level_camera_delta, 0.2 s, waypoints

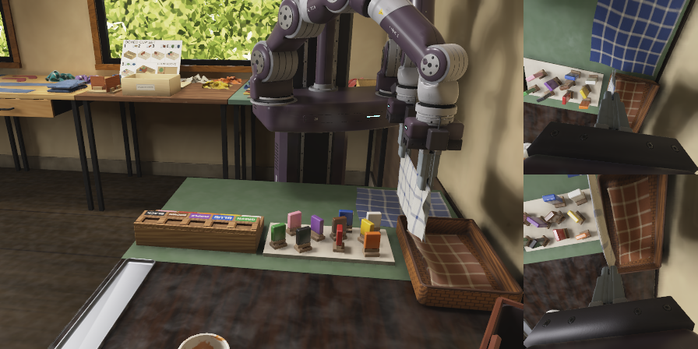R 315 313 772, 0 100 0, 99 0 -11, 2. L 335 314 965, 0 100 0, 99 0 -11, 2. Base. Camera 525, 0 36 93, 100 0 0

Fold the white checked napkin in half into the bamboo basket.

R499499501500500500501 L499500501500500500499 B510504500
